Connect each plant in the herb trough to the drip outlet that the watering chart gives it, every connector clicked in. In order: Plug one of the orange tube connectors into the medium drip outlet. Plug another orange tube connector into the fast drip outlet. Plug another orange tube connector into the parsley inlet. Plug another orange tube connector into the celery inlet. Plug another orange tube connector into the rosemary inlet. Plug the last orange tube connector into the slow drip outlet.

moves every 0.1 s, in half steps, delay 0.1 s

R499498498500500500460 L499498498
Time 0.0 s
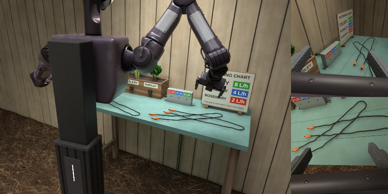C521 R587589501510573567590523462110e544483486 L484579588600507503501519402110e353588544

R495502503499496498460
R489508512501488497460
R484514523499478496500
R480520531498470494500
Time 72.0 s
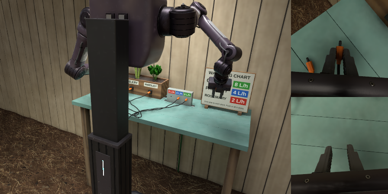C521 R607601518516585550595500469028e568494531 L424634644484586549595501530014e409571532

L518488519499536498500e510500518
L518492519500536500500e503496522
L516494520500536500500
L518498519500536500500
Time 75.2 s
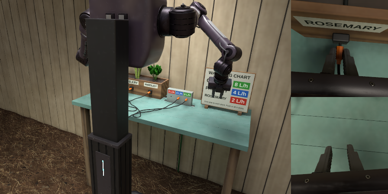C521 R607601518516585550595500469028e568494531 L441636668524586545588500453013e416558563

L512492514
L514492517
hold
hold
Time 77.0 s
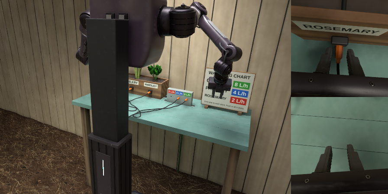C521 R607601518516585550595500469028e568494531 L441636669525586545588500453028e415557564

L497484492
L494468485500498500500
L487458470500490500500
L480458456500482500500
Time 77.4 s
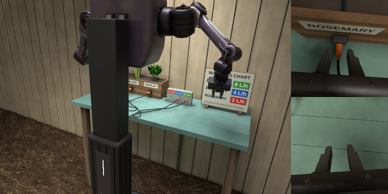C521 R607601518516585550595500469028e568494531 L440632667524586546589500454028e413557562

L474464443500474500500
L471474435500468500500e463522431
L471486440500466500500e476522436
L474496447500464500500
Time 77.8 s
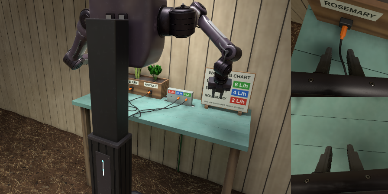C521 R607601518516585550595500469028e568494531 L434625655514586550596500474028e402561548

L478500457500464500500
L481504462500466500500
L483506464500466500500
L480508460498464501500
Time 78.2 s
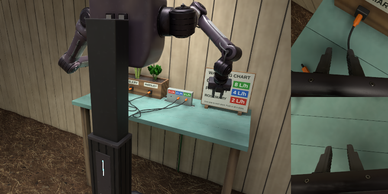C521 R607601518516585550595500469028e568494531 L429626646500586552600500500028e399564537

L479508459498464501500
L481510457500466500500e505510468
L481510457500466500500
L481510457500466500500
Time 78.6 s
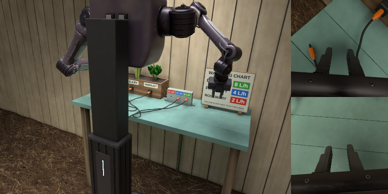C521 R607601518516585550595500469028e568494531 L425628639488586550597500524028e399566529

L481510457501466502500
L480510456499464503500
L478508457498464501500
L481508457500468500500
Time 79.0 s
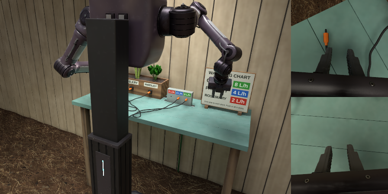C521 R607601518516585550595500469028e568494531 L420631628473586543585500552028e398566524

L485506467500474500500
L489506476500480500500
L495502486
hold
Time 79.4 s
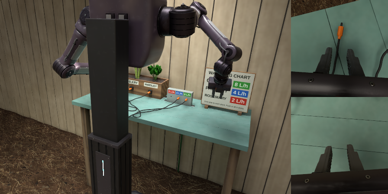C521 R607601518516585550595500469028e568494531 L417632622466586538575500566028e398566521

hold
hold
L490508509500502500500
L477522523500506500500
L467534537500510500500
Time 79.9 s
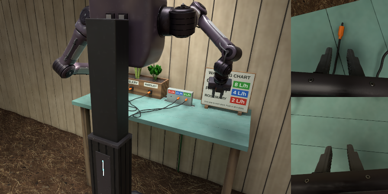C521 R607601518516585550595500469028e568494531 L416633623466586538575500566028e398566521

L461542546500512500500e509502535
L466542540500510500500e511502534
L476536526502506499500e509500528
L487526513
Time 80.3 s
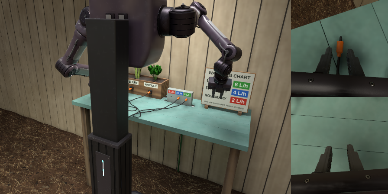C521 R607601518516585550595500469028e568494531 L409642632469586540580501561028e400567528

L495518503501502502500
L499508498
hold
hold
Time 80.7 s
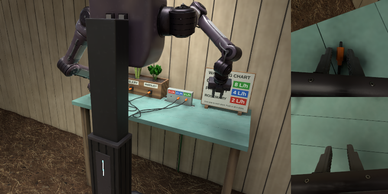C521 R607601518516585550595500469028e568494531 L407647634469586541581501559028e400566530

L501498497500500500472
hold
hold
hold
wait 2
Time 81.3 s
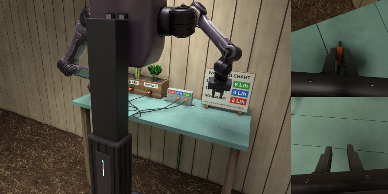C521 R607601518516585550595500469028e568494531 L407647634469586541581501559014e400566531

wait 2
L502482499500506500500
L504464499500512500500
L520444494500518500500
L540430488500520500500
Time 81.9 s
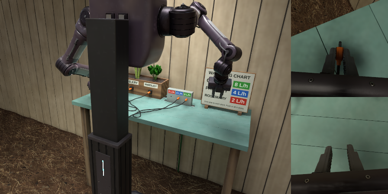C521 R607601518516585550595500469028e568494531 L407644634471586542583501555014e399565529

L561426483501518502500e498504479
L578430479503516501500
L587442475500516500500
L591458474500516500500
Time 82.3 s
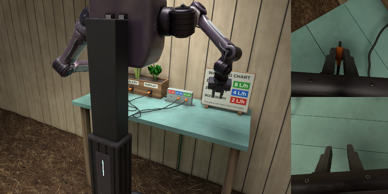C521 R607601518516585550595500469028e568494531 L422627630478585547591501542014e397565524

L597478473500520500500
L601492471502524499500
L602498469502524499500
L604500468499522498500e511502524
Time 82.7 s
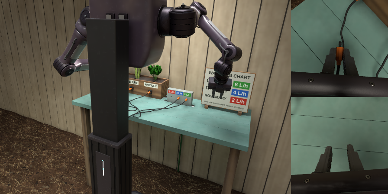C521 R607601518516585550595500469028e568494531 L444623624486585550596501527014e397565526

L606502467499522498500e517506529
L606502467502522499500e517504536
L604502468502522499500
L603500467502522499500
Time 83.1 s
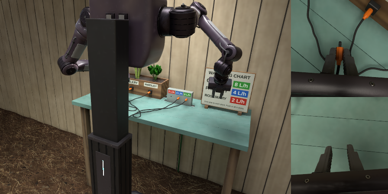C521 R607601518516585550595500469028e568494531 L467623618494585552599501510014e399565532

L603502467500522500500
L603502467500522500500
L606500467501522497500
L606500467501522497500
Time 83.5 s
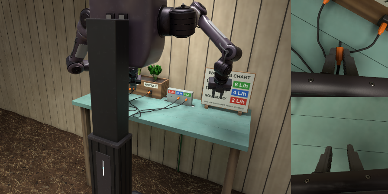C521 R607601518516585550595500469028e568494531 L487624612502585553600501495014e406566543

L603502467500520500500
L603502467500522500500
L603500467502522499500e568512519
L603500467502522499500e572512514
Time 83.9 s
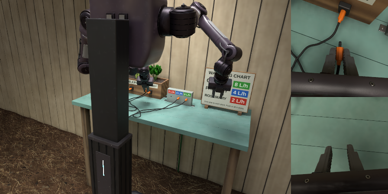C521 R607601518516585550595500469028e568494531 L514625604512585552597501477014e418568551

L600504469500522500500e573508516
L597512473499522498500
L594528478499516498500
L589540486502510499500
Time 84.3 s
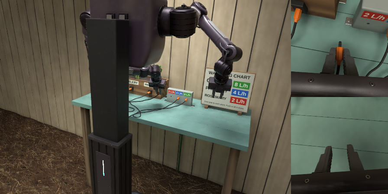C521 R607601517516585550595500469028e568494531 L536627598520584550592500462014e434569554

L575540505502508499500
L558532521499510498500
L535520527499508498500
L517510525499506498500
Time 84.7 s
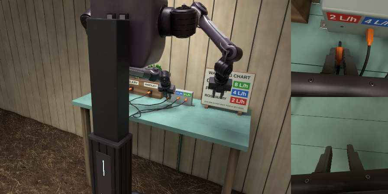C521 R607601518516585550595500469028e568494531 L552636600524584548589501455014e451568556

L503502515
hold
L497498499
hold
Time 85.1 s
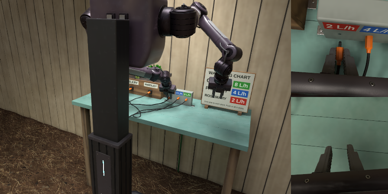C521 R607601518516585550595500469028e568494531 L554636603525584548589500453014e454567556

L498498501
L500498510502502499500
L502500518
L502500518
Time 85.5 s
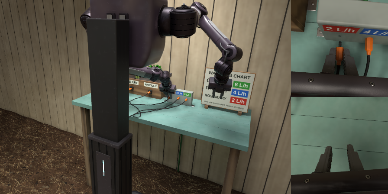C521 R607601517516585550595500469028e568494531 L554636604525584548588500453014e455566557

L503498512
L502498511
L504498509
L503498508
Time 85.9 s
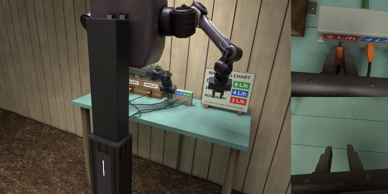C521 R607601517516585550595500469028e568494531 L555637607526584548588500453014e457565557

hold
hold
L504496509
L505496514
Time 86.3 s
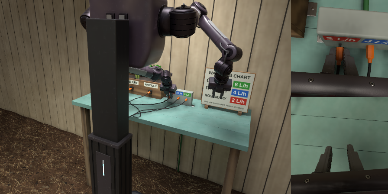C521 R607601517516585550595500469028e568494531 L556637608525584548588500453014e458565557

L507494517
L509494520
hold
hold
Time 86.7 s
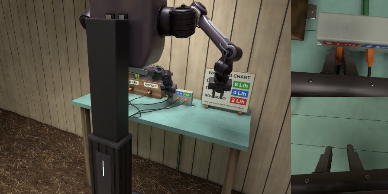C521 R607601517516585550595500469028e568494531 L556637609525585547588501452014e460564558

L502496506
L498498501
L498498497
L497498495
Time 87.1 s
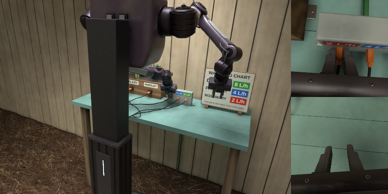C521 R607601518516585550595500469028e568494531 L556637609525584547588500453014e459564558

hold
hold
L497498495500500500514
hold
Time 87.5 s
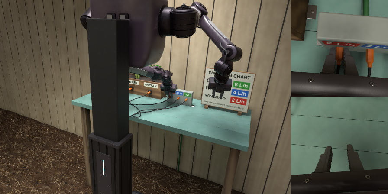C521 R607601518516585550595500469028e568494531 L556637609526584548588500453014e459565558

hold
hold
hold
hold
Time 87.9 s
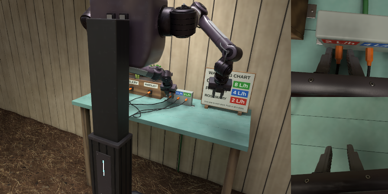C521 R607601517516585550595500469028e568494531 L556637609525584548588500453028e459565558

L496492498
L494478494e492504496
L487460485e479508495
L483444471
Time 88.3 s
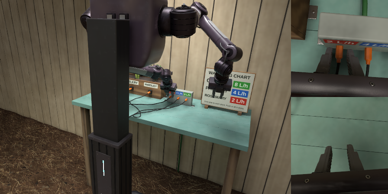C521 R607601518516585550595500469028e568494531 L556635608525584548588500453028e457565557

L477432462502500499500
L474428455
L473426453502498499500
L473424453
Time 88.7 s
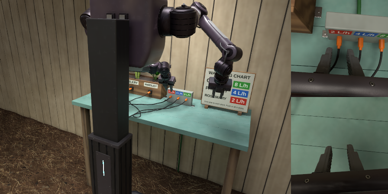C521 R607601517516585550595500469028e568494531 L551619599526583549588500453028e448567557

L475432456503498501500
L481448465
L485470478
L494486492500500500500
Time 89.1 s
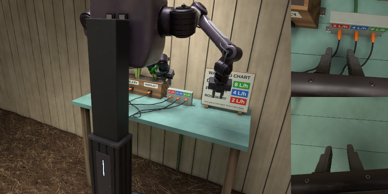C521 R607601517516585550595500469028e568494531 L546606591526583550589500454028e443569555

hold
hold
hold
hold
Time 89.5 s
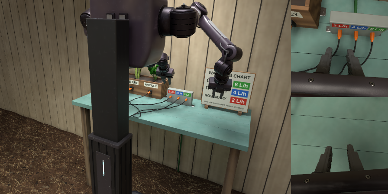C521 R607601518516585550595500469028e568494531 L546605590526583550589500454028e443569554

hold
L494500499
hold
hold
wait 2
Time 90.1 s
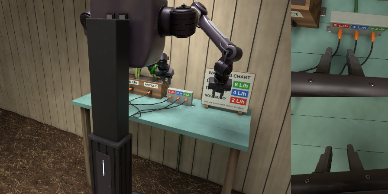C521 R607601518516585550595500469028e568494531 L546605591526583550589500453028e442569554

hold
hold
hold
hold
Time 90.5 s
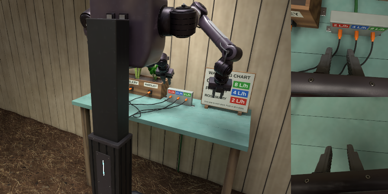C521 R607601517516585550595500469028e568494531 L546605591526583550589500453028e442569554

hold
hold
hold
hold
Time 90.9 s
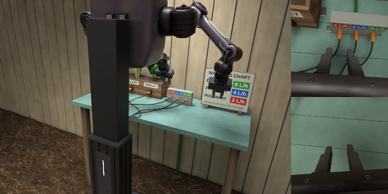C521 R607601517516585550595500469028e568494531 L546605591526583550589500453028e442569554

done
